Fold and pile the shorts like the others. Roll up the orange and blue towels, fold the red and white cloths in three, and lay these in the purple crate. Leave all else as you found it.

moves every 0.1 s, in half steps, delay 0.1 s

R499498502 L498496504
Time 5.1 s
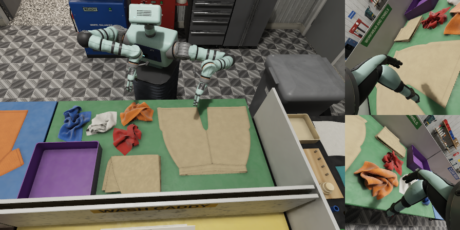C555 R446744479500600500467500405081t513490603i518589604m503590605e381684509 L547743454500600500533500595081t513510603i518411604m503411605e601725528

B500501503
R498496504 B502505512
B504510524
B505514536
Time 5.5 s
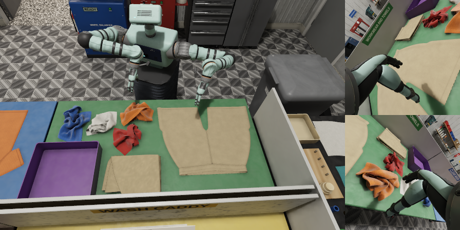C555 R449744478500600500470500405081t513490603i518589604m503590605e383684507 L550743456500600500530500595081t513510603i518411604m503411605e603725529

L505500498 B505518547
B507522556
B508526564
B508528570
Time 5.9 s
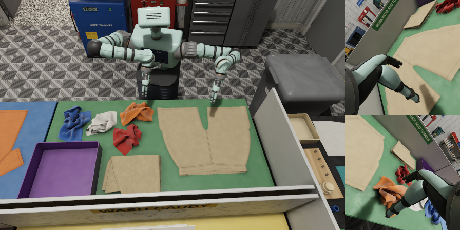C555 R472744469500600500485500401081t513490603i518589604m503590605e400684490 L576743463500600500515500599081t513510603i518411604m503411605e614725542

B508529574
B509530576
B509530576
B508529573
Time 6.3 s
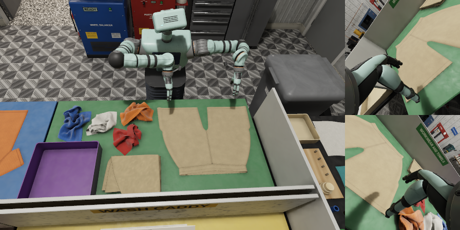C555 R508744464500600500508500400081t513490603i518589604m503590605e432684468 L610743481500600500493500600081t513510603i518411604m503411605e629725567

B508528569
B508526564
B507522556
B505518547
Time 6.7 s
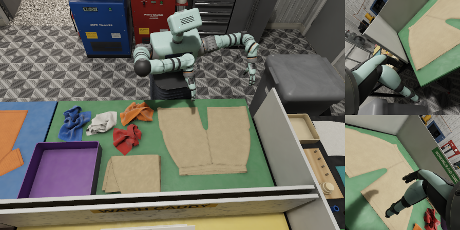C555 R541744466500600500528500404081t513490603i518589604m503590605e466684455 L637743504500600500472500596081t513510603i518411604m503411605e639725593

B504514536
B503510525
B502505512
hold
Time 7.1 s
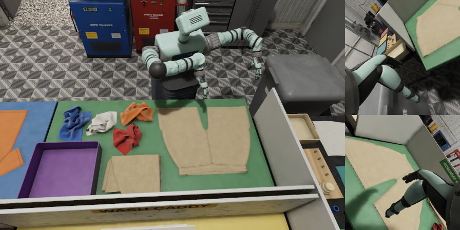C555 R556744470500600500537500407081t513490603i518589604m503590605e485684450 L648743517500600500463500593081t513510603i518411604m503411605e641725608

hold
hold
hold
hold
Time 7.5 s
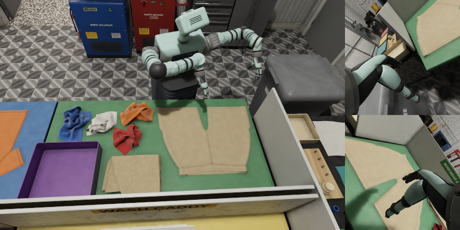C555 R555744470500600500537500407081t513490603i518589604m503590605e487684450 L648743517500600500463500593081t513510603i518411604m503411605e641725608

hold
hold
hold
hold
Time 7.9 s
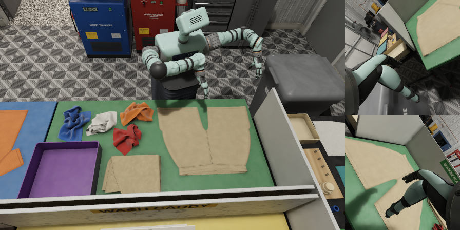C555 R556744470500600500537500407081t513490603i518589604m503590605e487684450 L648743517500600500463500593081t513510603i518411604m503411605e641725608

R498500504503500499500
R498506508512498499500
R499512513521498499500e489518490
R500516520532498497500e484526486
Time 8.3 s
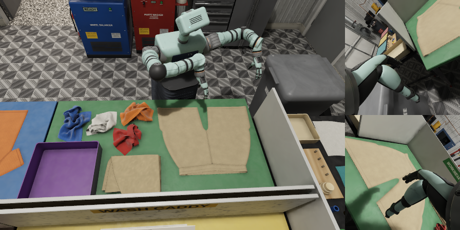C555 R556746471500600506538506408081t513490603i518589604m503590605e486686449 L648743517500600500463500593081t513510603i518411604m503411605e641725608

R502518529543496494500e476542480
R503518537553496490500e468548478
R507510541564500486500e462556478
R513498544575504478500e453568478
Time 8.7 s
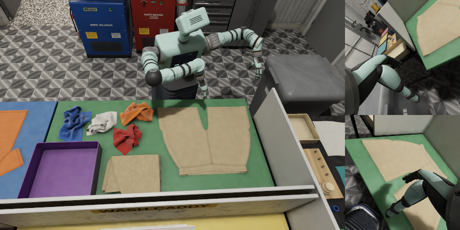C555 R557750479504592540541535416081t513490603i518589604m503590605e481693446 L648743517500600500463500593081t513510603i518411604m503411605e641725608

R517480539583510470500e445576481
R521460525590518463500e438584486
R526438501596530455500e428586493
R527416462599544449500e421584503
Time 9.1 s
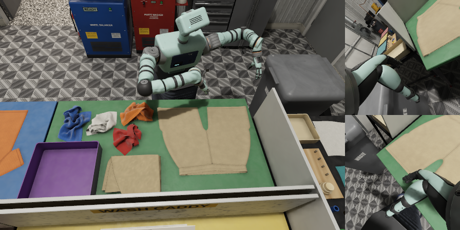C555 R563743487528546584547570446081t513490603i518589604m503590605e470709441 L648743517500600500463500593081t513510603i518411604m503411605e641725608

R520406415600556448500e420582511
R511406364602570448500e423576519
R497416318603580451500e434568522
R481430281606586457500e453554520
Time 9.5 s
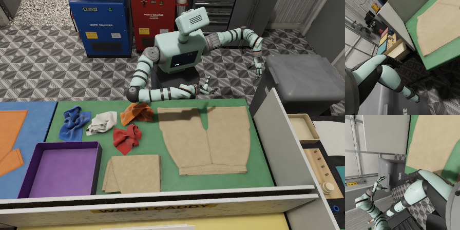C555 R568720464567466566559578479081t513490603i518589604m503590605e453725443 L648743517500600500463500593081t513510603i518411604m503411605e641725608

R468452262615586463500e476542513
R458472261620580466500
R452496274623574463500
R451518298625568459500e535510492
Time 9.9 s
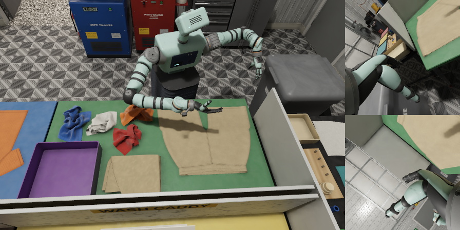C555 R562711410566430471574568504081t513490603i518589604m503590605e447733446 L648743517500600500463500593081t513510603i518411604m503411605e641725608

R452540329624562457500e545506488
R454562363620556457500e547500489
R458576396614552461500e546496491
R463582429606548464500e546494491
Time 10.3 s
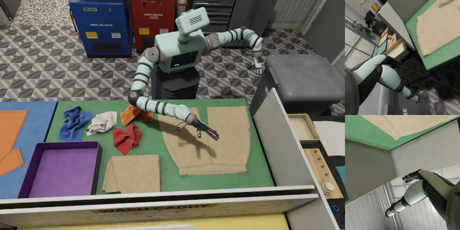C555 R550723372520479404594531513081t513490603i518589604m503590605e455734444 L648743517500600500463500593081t513510603i518411604m503411605e641725608

R472582460598544466500e544494492
R481574484587540470500e543492494
R488566503575534476500e537492496
R491554514567528481500
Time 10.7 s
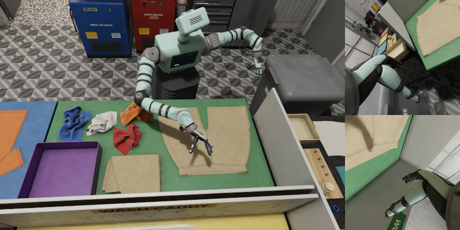C555 R544744364492545411600505494081t513490603i518589604m503590605e463733443 L648743517500600500463500593081t513510603i518411604m503411605e641725608

R494544517556524484500
R498530519543518489500
R499520517532514493500
R499512513522508495500
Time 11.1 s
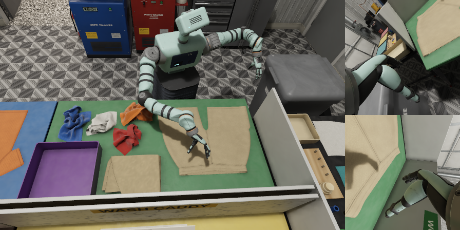C555 R543754368486576437598500478081t513490603i518589604m503590605e468732442 L648743517500600500463500593081t513510603i518411604m503411605e641725608

R498504508511504496500
hold
hold
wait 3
R495494502
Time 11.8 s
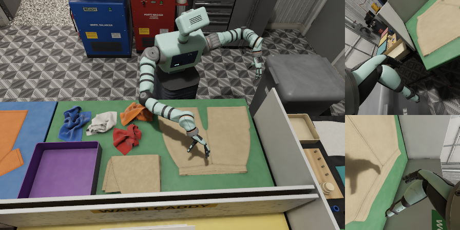C555 R544756370486581443597500476081t513490603i518589604m503590605e470732442 L648743517500600500463500593081t513510603i518411604m503411605e641725608

hold
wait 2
L497498501
L494502495499502502500
L488508488497506505500e506514487
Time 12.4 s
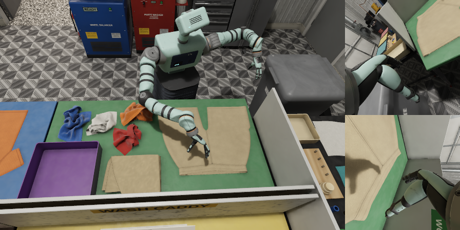C555 R543755370486581443597500476081t513490603i518589604m503590605e469732442 L648743517500600500463500593081t513510603i518411604m503411605e641725608

L483514481497510507500e510528478
L474520470496514509500e514536471
L465524461492518512500e513540462
L454526452491522514500e515544454
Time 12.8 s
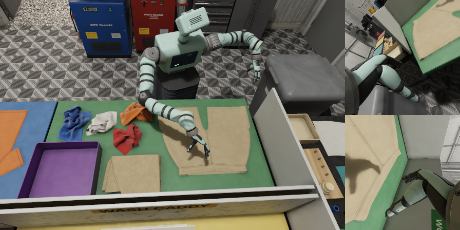C555 R543755370486581443597500476081t513490603i518589604m503590605e469732442 L644747512495600498470500595081t513510603i518411604m503411605e643731604

L441528441491528514500e518546438
L426526432491532514500e520548425
L412522428490538513500e518546415
R497496501 L400516426489542510500e516540406
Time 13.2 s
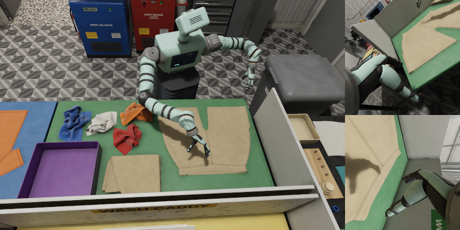C555 R543755370486581443597500476081t513490603i518589604m503590605e469732442 L632754499484599495489504599081t513510603i518411604m503411605e647740592

L388510427489546508500e513532393
L378504431491550505500
L372498442491552500500e505508381
L374496454493552497500e500496383
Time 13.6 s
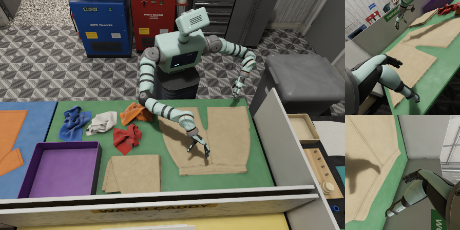C555 R543755370486581443597500475081t513490603i518589604m503590605e469732442 L608757483477597496523510597081t513510603i518411604m503411605e650746570

L378496467493550492500e496484387
L387498478494548490500e490470394
L400502488495544487500e487466405
L415502498496538485500e484462417
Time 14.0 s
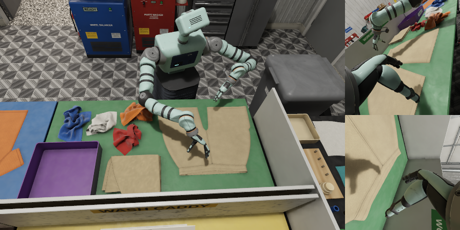C555 R543755370486581443597500475081t513490603i518589604m503590605e469732442 L583758475482598500558511581081t513510603i518411604m503411605e650742545

L432504503496534485500e484460431
L447506504496528485500e485462442
L463506504497522488500e486468456
L473504505498516490500e489474468
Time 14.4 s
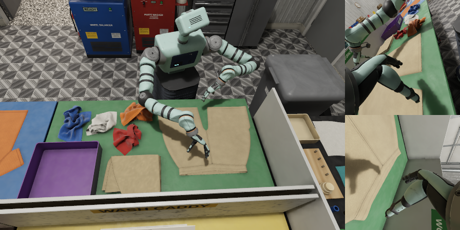C555 R543755370486581443597500476081t513490603i518589604m503590605e469732442 L568759474494600501578504563081t513510603i518411604m503411605e647733529

L484500506499510493500e491484481
L493498506e495494491
L496498503500502500500
L499498502
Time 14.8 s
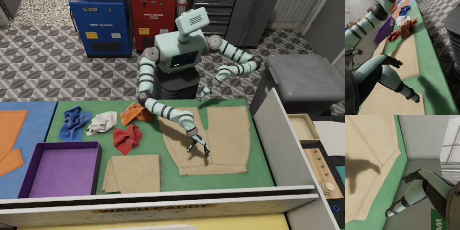C555 R543755370486581443597500476081t513490603i518589604m503590605e469732442 L564760475500600500583500556081t513510603i518411604m503411605e645728525

hold
hold
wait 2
L498494504
hold
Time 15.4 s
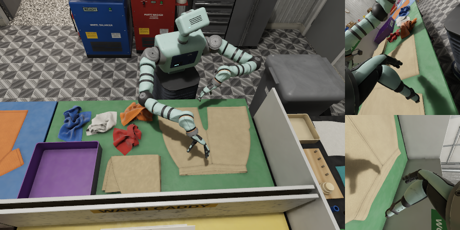C555 R543755370486581443597500476081t513490603i518589604m503590605e469732442 L564761475500600500583500556081t513510603i518411604m503411605e645729525

hold
hold
B501503500
B505510500
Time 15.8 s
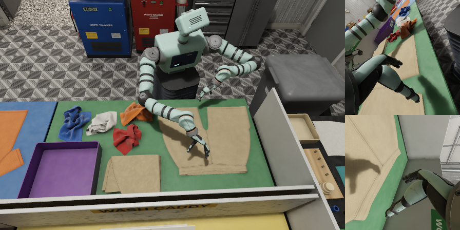C555 R543755370486581443597500476081t513490603i518589604m503590605e469732442 L564760475500600500583500556081t513510603i518411604m503411605e645728525

B510521500
B514532500
B518541500
B522549500
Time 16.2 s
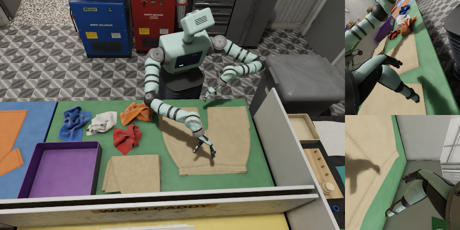C555 R554756369486581443597500476081t513490603i518589604m503590605e479732442 L575760474500600500583500556081t513510603i518411604m503411605e654728525

B525554501
B526557501
B526558500
B525556500
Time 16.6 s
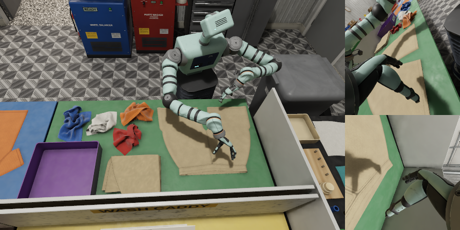C555 R582755368486581443597500476081t513490603i518589604m503590605e504732441 L602760473500600500583500556081t513510603i518411604m503411605e680728523

B524552500
B521546501
B517538501
B513529500
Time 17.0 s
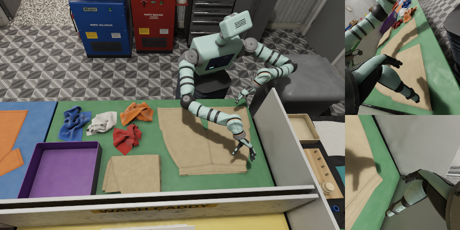C555 R607755367486581443597500476081t513490603i518589604m503590605e529732439 L627760472499600500583500556081t513510603i518411604m503411605e705728522

B509519500
hold
hold
hold
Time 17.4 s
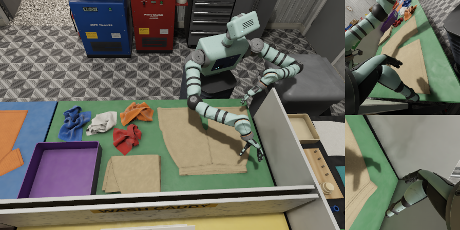C555 R614755367486581443597500476081t513490603i518589604m503590605e539732439 L634760472499600500583500556081t513510603i518411604m503411605e715728522

hold
hold
hold
hold
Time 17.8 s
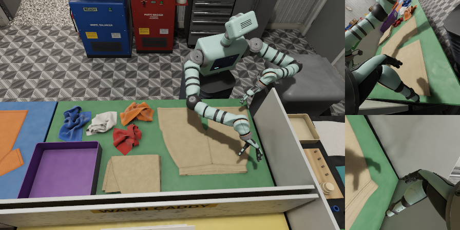C555 R613755367486581443597500476081t513490603i518589604m503590605e539732439 L634760472500600500583500556081t513510603i518411604m503411605e715728522

hold
hold
R499502502t500503501i500498501m500499500 L499502502t500498501i500502501m500501500
R501508503t500509502i500495501m500497500 L502508501t500492502i500505501m500503500
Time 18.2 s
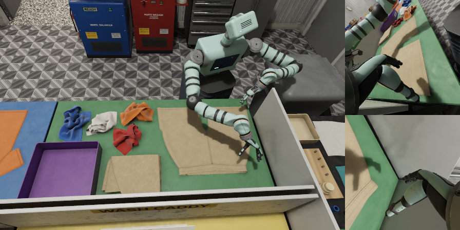C555 R613755367486581443597500476081t513490603i518589604m503590605e539732439 L633760472500600500583500556081t513510603i518411604m503411605e715728522

R502512501t500501500i500498500m500499500 L504510500t500499500i500502500m500501500
R502514501t500511502i500492502m500494500 L503510499t500488503i500508502m500506501
R501516503t500501500i500498500m500498500 L503512499t500499500i500502500m500502500
R501518503t500504500i500497500 L503516499t500496501i500503501
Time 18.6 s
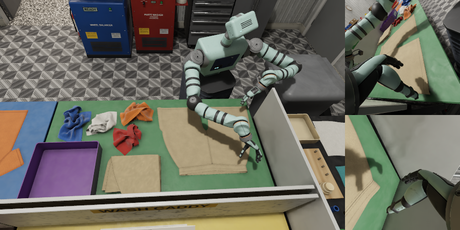C555 R614759366486581443597500476074t513498605i518583606m503585605e540733439 L634763471500600500583500556074t513503605i518418606m504415606e715730523

R502520501t500514501i500491501m500496501 L502516501t500487501i500508501m500503500
R502520501t500502500i500498500m500495500 L504516500t500499499i500503499m500504500
R502520501t500500499i500498499 L504518500m500505500
R502522501t500497499m500496500 L504518500t500505498i500499499m500504500
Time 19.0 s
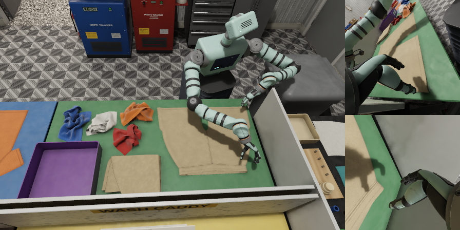C555 R614764366486581443597500476062t513504606i518577606m504581606e540735440 L636767471500600500583500556063t513497606i518423606m504418605e715733524

R502522501t500500499i500498499m500495500 L504518500t500499499i500503500m500505500
R502520501t500503500i500495500m500495500 L505518498t500496500i500505500m500505500
R502520501t500503500i500494501m500495500 L504516497t500495500m500505500
R502520501t500504500i500494500m500495500 L503516499t500495500i500505500m500505500
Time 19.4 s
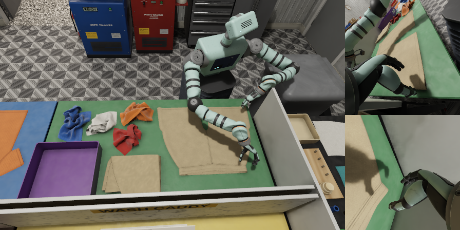C555 R615769366486581443597500476058t513504605i518574605m504576605e541738440 L637772470500600500583500556060t513497605i518426605m504424605e715736525

R502520501i500496500m500495500 L504516500t500496500i500505500m500505500
R502518501t500503500i500496500m500495500 L504516500t500496500i500505500m500505500
R502516501t500504500i500497500m500495500 L503514499t500496500i500504500m500505500
R502514501t500504500i500496500m500495500 L503512499t500496500i500504500m500505500
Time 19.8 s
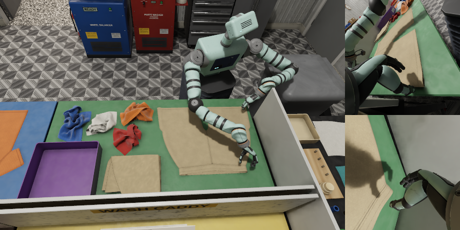C555 R616775365486581443597500476049t513508605i518568605m504570606e543740441 L638776470500600500583500556049t513492605i518432605m504430606e715738527

R499512502t500504500m500496500 L502510501t500496500m500505500
R499508502t500504500 L502508501t500496500i500502500
R499502502t500505499i500496499m500498499 Lt500492499i500505499m500503499
Rt500512498i500491499m500495499 Lt501485497i500511498m500505498
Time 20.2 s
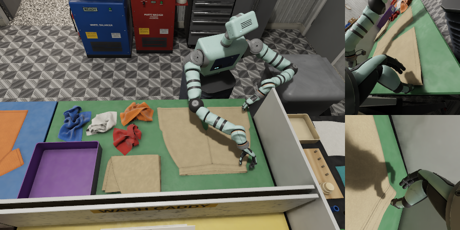C555 R616778365486581443597500476040t513512605i518565605m504565605e544742442 L638779469500600500583500556040t513487605i518435605m504435605e715740527

Rt500501500i500499500m500499500 Lt500499500i500501500m500501500
Ri500503501 Lt500504501i500496501m500498501
Lt499507501
Rm500501500
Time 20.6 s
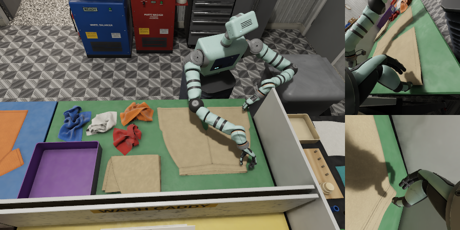C555 R616778365486581443597500476035t513516604i518563605m504564605e544742442 L638779469500600500583500556034t513484604i518437605m504436605e715740527

R500496504i500501500m500501500
hold
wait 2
R498502504 L499502502
R498508504499500497500 L499508502
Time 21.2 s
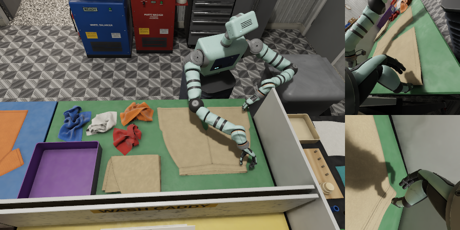C555 R616778365486581443597500476037t513514605i518564606m504565605e544742442 L638779469500600500583500556038t513486604i518436605m504435605e715740527

R499514502499498497500 L499512502
R498516504499498497500 L499514502
R498516504499498497500 L499514502
R498514504499498497500 L499514502
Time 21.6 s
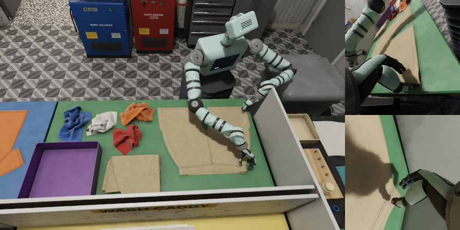C555 R616782365488581442597498477037t513514605i518564606m504565605e543744442 L639782469500600500583500556038t513486604i518436605m504435605e714742528

R498514504499498497500 L499512502
R496512503499498497500 L497508501
hold
R499498502 L499502502i500499500
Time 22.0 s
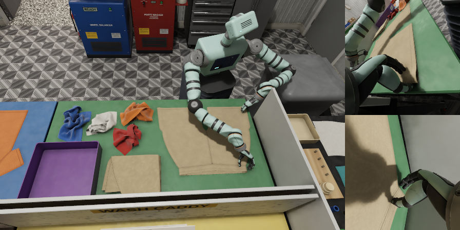C555 R616785365490581442598496478037t512515604i518564606m504565605e543746443 L638785469500600500583500556037t513486604i518437605m504436605e714744529

hold
Rt500499500 Li500498500
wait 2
R496498503t501503500i500497500m500499500 Lt500497500i500501500m500501500
R495498502t501508499i500494499m500497499 L496500500t501489498i500506499m500503499
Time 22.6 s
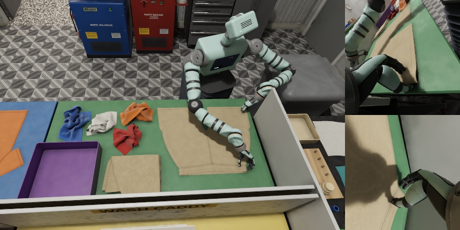C555 R616785365490581442598496478037t512514604i518564606m504565605e543746443 L638785469499600500583501556037t513486604i518436605m504436605e714744529

R495498502t501501500i500498500m500499500 Lt502478495i500514497m500507498
R494498504t501509499i500493499m500496500 L496500498t503469489i500521494m500511497
Rt502521494i500486496m500493498 L496500498t503473489i499520494m500511498
R494498504t504532487i499478492m500488496 L496498500t501485494m500509498
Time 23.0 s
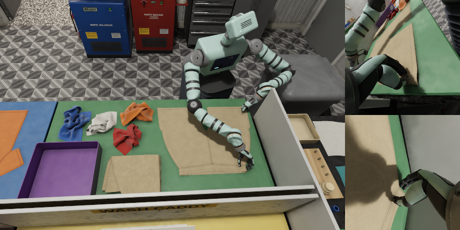C555 R615785365490581442598496478026t512521604i518558605m504561605e542746443 L638785469500600500583500556000t515461598i518453601m504445603e713745528

R494496504t503527489i499482494m500489497 L496496500t498520507i500490504m500496503
Rt501509497i500493499m500494500 L496496500t499519507i501492503m500495503
R494496504t501502500i501496500m500499501 L496498500i501492503m500496503
Ri500495499m500499501 L494500499t500504502i501498502m500500502
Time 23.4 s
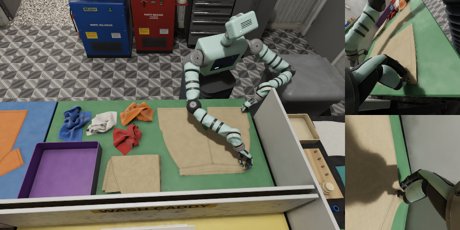C555 R615785365491581442598496478001t513536600i517549603m504551603e541746443 L637785468500600500583500556014t513473603i517447604m504446604e713745527

R494498504t500502500 L495500497t500495499i500500501m500499500
R494498504t500504500i500494499m500497500 L496500498t501486496i500506498m500502499
R494496504t501512495i500489496m500495498 L496502498t503476491i499513495m500506498
R495496502t502514494i500487495m500494498 L496500500t504470484i499519491m500510496
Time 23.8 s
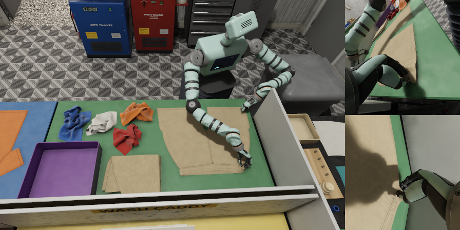C555 R614785366490581442598496478001t513536601i517548604m504550604e540746443 L636785468500600500583500556004t513466602i517451604m504448604e712745526

R495496502t501508497i499491497m500496499 L496498500t503477487
R496498505 L496498500i499516492m500506497
R496498505i499491497 L494498499t504486492i496513494m500506499
R494496504t501509497 Lt500515509i499494505m500499504
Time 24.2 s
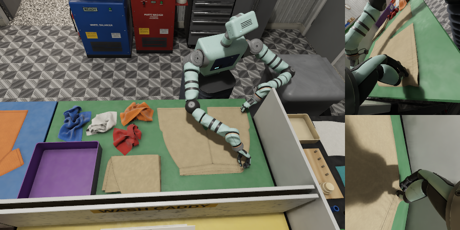C555 R613785366491581442598496478000t514536602i517548605m504549604e539746443 L635785467500600500583500556000t512451596i518459601m503454602e712745525

Lt501513508m500500503
Ri500490496m500497499 L497498501t500511507i498498503m500501502
Lt501508505i499502501m500503501
R499498502t501510496i499489496m500496499 Lt501506504i500503500m501504501
